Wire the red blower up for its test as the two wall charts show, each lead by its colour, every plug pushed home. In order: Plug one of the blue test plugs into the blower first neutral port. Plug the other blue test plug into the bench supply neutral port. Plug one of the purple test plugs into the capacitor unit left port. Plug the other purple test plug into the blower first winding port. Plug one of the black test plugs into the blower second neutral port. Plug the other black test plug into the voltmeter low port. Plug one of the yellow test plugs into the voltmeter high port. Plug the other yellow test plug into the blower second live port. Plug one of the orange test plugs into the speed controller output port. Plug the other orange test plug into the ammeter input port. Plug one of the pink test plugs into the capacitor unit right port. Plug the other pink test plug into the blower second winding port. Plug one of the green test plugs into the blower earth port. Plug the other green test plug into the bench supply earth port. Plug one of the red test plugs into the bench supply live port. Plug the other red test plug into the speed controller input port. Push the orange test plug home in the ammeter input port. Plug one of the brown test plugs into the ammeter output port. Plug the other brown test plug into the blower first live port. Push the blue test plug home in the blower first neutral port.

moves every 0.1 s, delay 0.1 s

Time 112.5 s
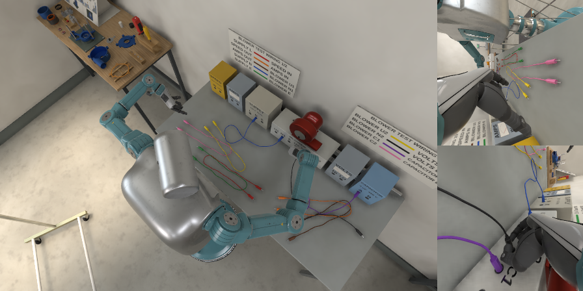C565 R575827380550582528427523564002t518534607i518557608m506545563e543782289 L417803452560577523464500593072t515512623i515395624m506456574e340766409

hold
hold
R504498503502499498500
R508497505504498497500
R510497507503498497500
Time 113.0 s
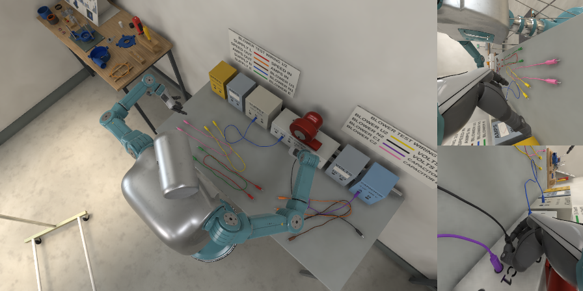C565 R576827381550581529426523563002t518534607i518557608m506545563e543782289 L417803452560576523464500593072t515512623i515395624m506456574e340766409

R511497508
R510497507501499499500
Rt498516491i504482488
Rt499517490i504483489
hold
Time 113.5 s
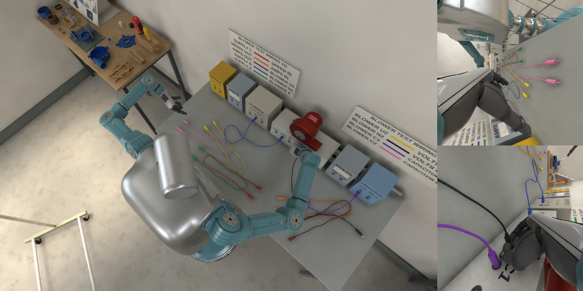C565 R577827382551580532425523561002t521535606i518558608m506545563e543782291 L417803452560576523464500593072t515512623i515395624m506456574e340766409

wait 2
R503498501t499515492i503485491
R500500499t499506497i501493497
R499500499t500499500i499500500
R499500499499500500500i500501500
Rt500498500i500502500
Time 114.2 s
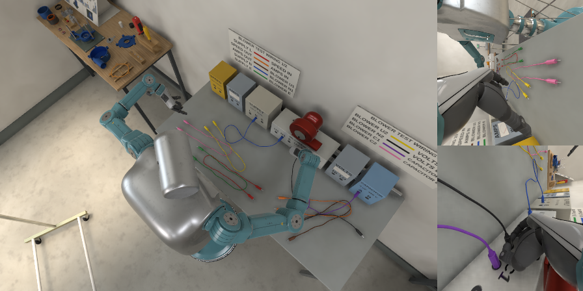C565 R577827382552579532425523562003t521534606i518558609m506545563e543782290 L417803452560577523464500593072t515512623i515395624m506456574e340766409

R499500499t500497500i500502499
R495494497t500495500i499505499
R491486492500501501500t498494500i499507499m500499505
R491480482500503501500t497497500m500499506
R494479472501507500500m500500506
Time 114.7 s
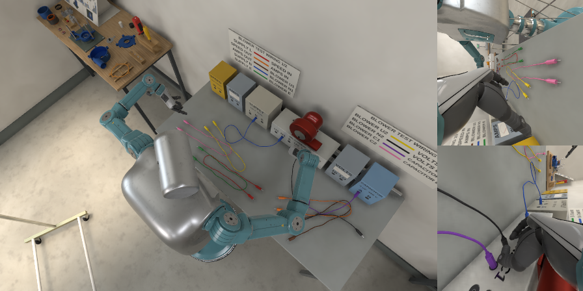C565 R574822378552580531426523563013t520527606i517566607m506544567e544781285 L417803452560577523464500593072t515512623i515395624m506456574e340766409

R503485466502516501500t498500500m500500506
R509493464503524502500m500499505
R512498467504527501500m500499504
R512499470504528500500
R511499473504528500500
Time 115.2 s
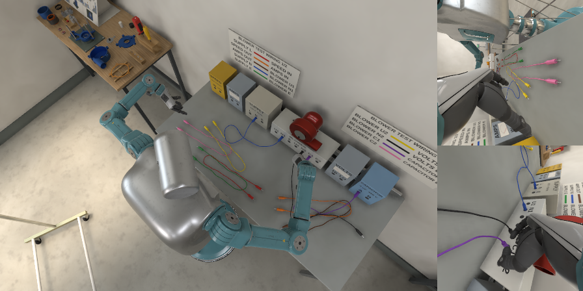C565 R578817362559579515452519586013t518527606i517567607m506543573e544781269 L417803452560576523464500593072t515512623i515395624m506456574e340766409

R510499474504528500500
R509499475504529499500
R509499476504529499500
R509499476504528499500
R509499476503528498500
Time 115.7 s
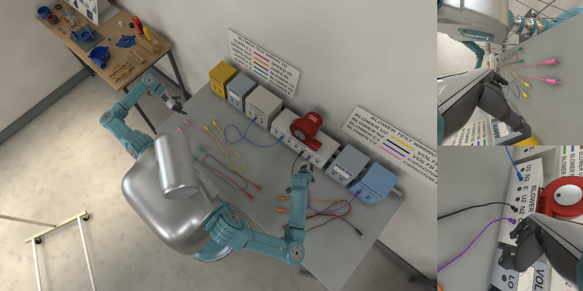C565 R584817347561579490501512599013t518527606i517567607m506543574e541784260 L417803452560576523464500593072t515512623i515395624m506456574e340766409

R509499476503529498500
R509499476503529497500
R510500475502528497500
R510500474502528497500
R511500471501529497500
